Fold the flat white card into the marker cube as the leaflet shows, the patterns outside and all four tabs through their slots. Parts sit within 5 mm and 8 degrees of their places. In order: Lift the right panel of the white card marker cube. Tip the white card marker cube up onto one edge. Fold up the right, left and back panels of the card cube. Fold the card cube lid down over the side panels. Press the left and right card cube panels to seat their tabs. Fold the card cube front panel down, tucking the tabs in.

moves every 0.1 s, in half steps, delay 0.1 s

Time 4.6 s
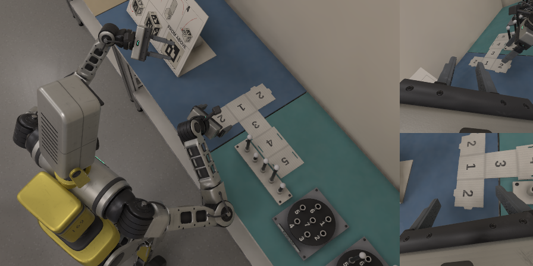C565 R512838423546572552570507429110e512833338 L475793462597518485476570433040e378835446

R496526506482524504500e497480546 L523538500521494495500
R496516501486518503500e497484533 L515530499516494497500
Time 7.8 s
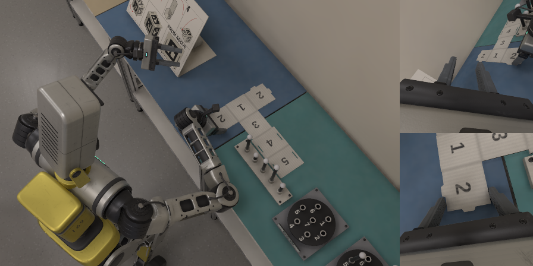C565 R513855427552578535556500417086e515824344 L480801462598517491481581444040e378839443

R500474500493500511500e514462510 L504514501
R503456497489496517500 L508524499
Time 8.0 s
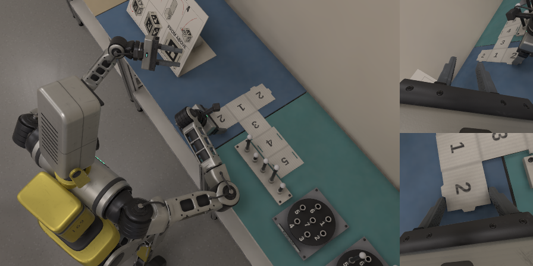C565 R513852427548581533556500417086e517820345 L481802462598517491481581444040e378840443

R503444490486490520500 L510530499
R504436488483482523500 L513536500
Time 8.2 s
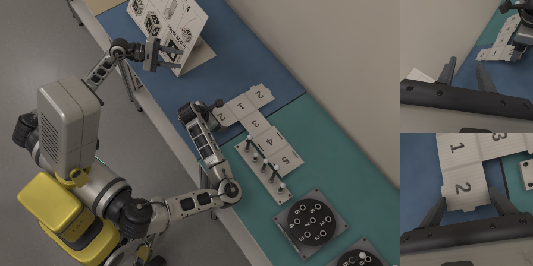C565 R513847426541586530559500419086e518816345 L482805462598517491481581444040e377841441

R500434489480478522500 L515538499
R495438498480474522500 L515538499
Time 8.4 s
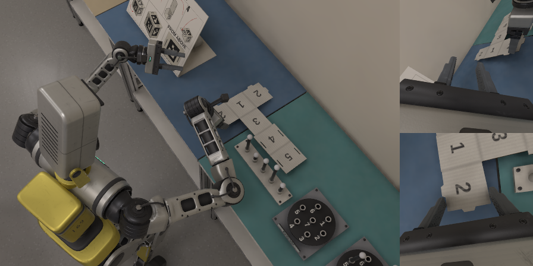C565 R514840425531591527565500424086e519812346 L483809462598517491481581444040e377842440

R488444508481472519500e501452527 L513538500
R483450519483472517500e499438532 L513540500
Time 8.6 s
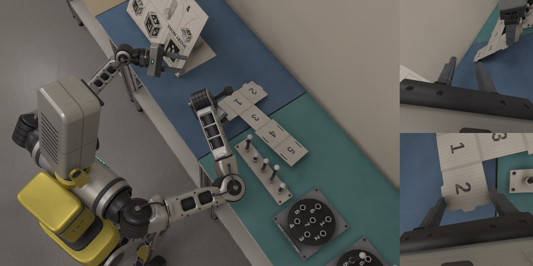C565 R512834425522595523573500431086e519807348 L484813462598517491481581444040e377844439

R480452526482472515500e492432539 L512538498
R475456532481470513504e484428546 L514540497
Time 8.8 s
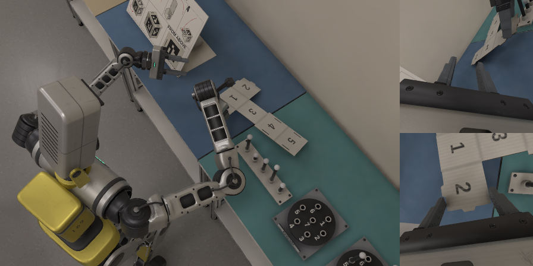C565 R510828428514597518579500439086e519800352 L486817462598517491481581444040e378845437

R473460537482468510500e476434553 L515542499
R470462542484468510500e465440557 L515544501
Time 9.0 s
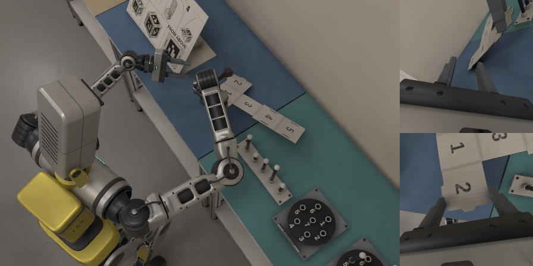C565 R507824432508599513586500449086e516792358 L487822462598517491481581444040e378846436

R469466543484468508500e456450560 L515548499
R472474535487474505500e458462549 L515546499
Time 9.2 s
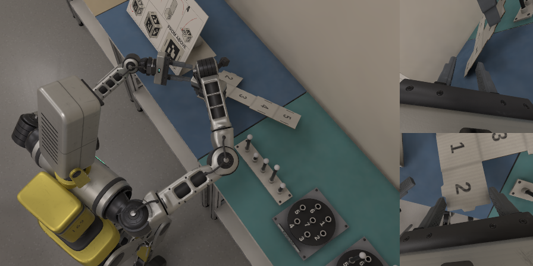C565 R504820437503600507592500460086e512787364 L489827462598517491481581444040e378848434

R479484524492482503500e468474537 L513538500
R490492514496490501500e481486519 L508522499
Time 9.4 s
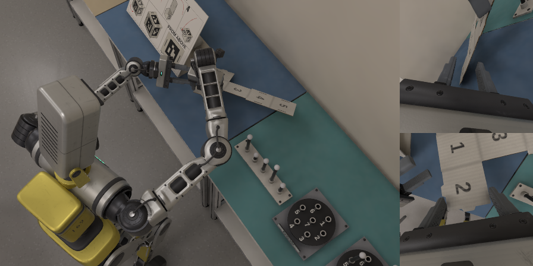C565 R502818440502600504594500466086e508784368 L490831462598517491481581444040e379849432

Re493494505
hold
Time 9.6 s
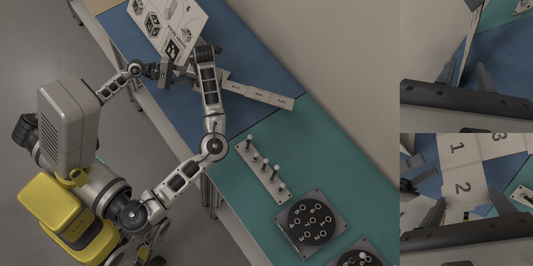C565 R501818440501600503595500468086e507783369 L491832462598517491481581444040e379849432

hold
hold
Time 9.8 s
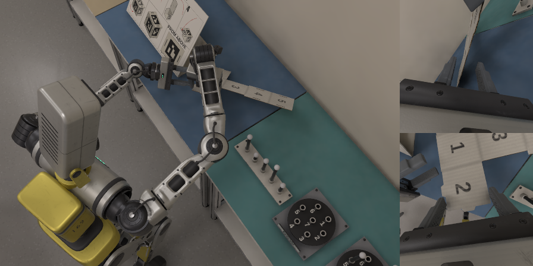C565 R501818440501600504595500468086e507783369 L491832462598517491481581444040e379849432

L500500500
L510502499
L525504498
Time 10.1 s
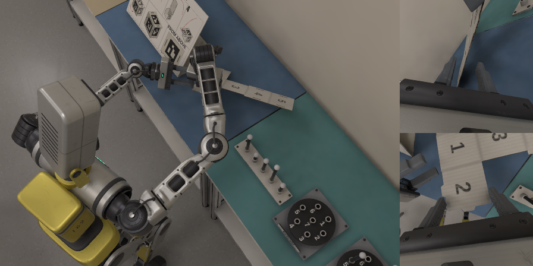C565 R501818440501600504595500468086e507783369 L491832462598517491481581444040e380849432

L541506496
L554510496503500501500
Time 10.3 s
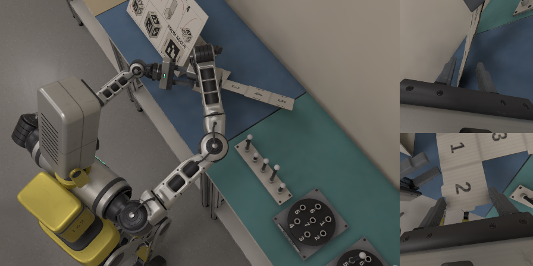C565 R501818440501600504595500468086e507783369 L494833461598517491481581444040e383848432

L559510494e552484492
L557510495e552484490
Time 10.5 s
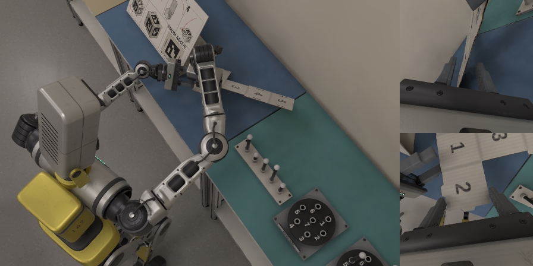C565 R501818440501600504595500468086e507783369 L501834461598517491481581445040e389847432

L549508495
L537506497
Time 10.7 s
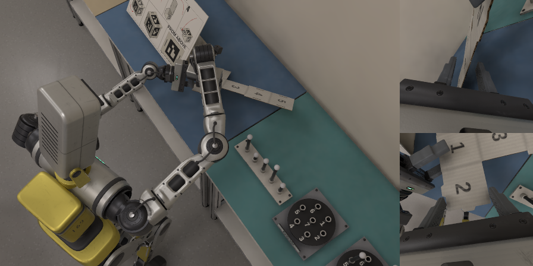C565 R501818440501600504595500468086e507783369 L507835460598517491481581445040e393845431

L525504498
hold
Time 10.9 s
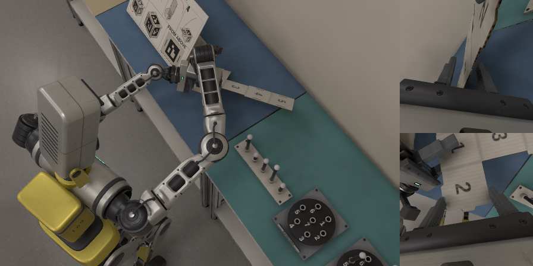C565 R501818440501600504595500468086e507783369 L510835460598517491481581445040e396844431

hold
hold
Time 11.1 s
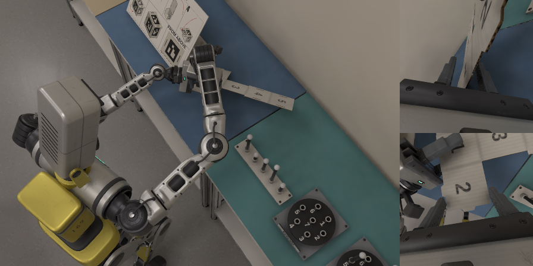C565 R501818440501600504595500468086e507783369 L511835460598517491481581445040e396844430

L500500500500500500460
hold
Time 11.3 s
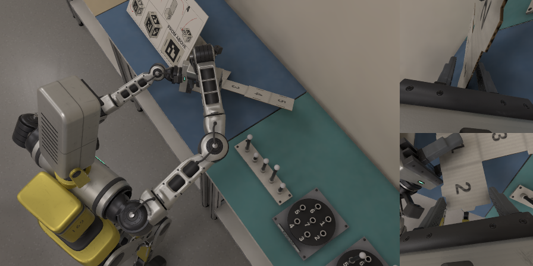C565 R501818440501600504595500468086e507783369 L511835460598517491481581445032e396844430

hold
L500500500
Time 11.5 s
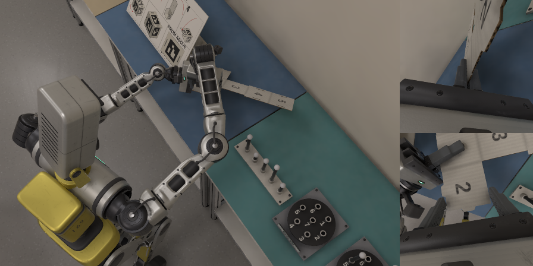C565 R501818440501600504595500468086e507783369 L511835460598517491481581445002e396844430

hold
hold
R500500500500500500524
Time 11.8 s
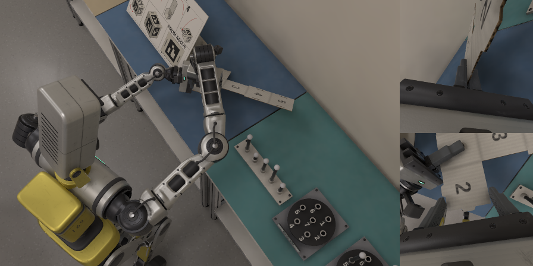C565 R501818440501600504595500468086e507783369 L511835460598517491481581445002e396844430

hold
hold
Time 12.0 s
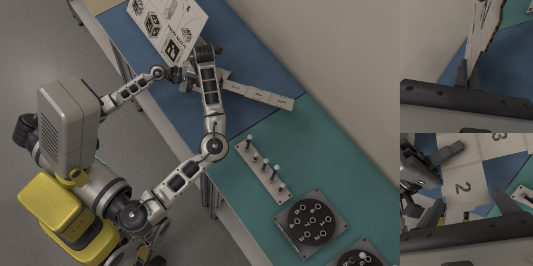C565 R501818440501600504595500468110e507783369 L511835460598517491481581445001e396844430

hold
R499496496503500501500
R497490492510500503500 L501496502497500499500
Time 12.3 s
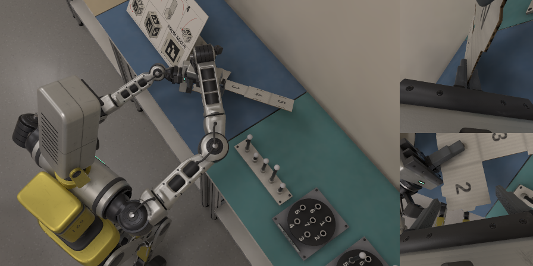C565 R501818440501600504595500468110e508783369 L511835460598517491481581445001e396844430

R494480483519500510500 L500492500
R489466470525498517500 L500486500495500498500
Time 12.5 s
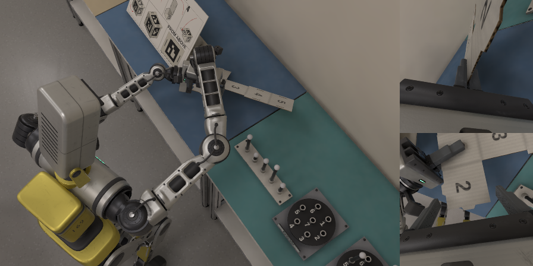C565 R501817439499600508595503468110e511784365 L511835460598517491481581444001e396843430

R488456460530500519500 L500480500492500496500
R487450458533500520500 L500474500489500498500
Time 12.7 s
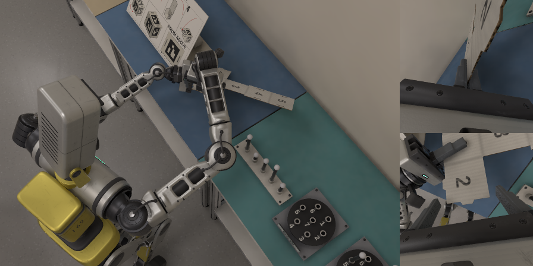C565 R500813435493598519594513469110e517785357 L511833460598516491482580443001e396843431

R489446457533500520500 L500468500486500496500
R492442458533500520500 L501462502485500495500
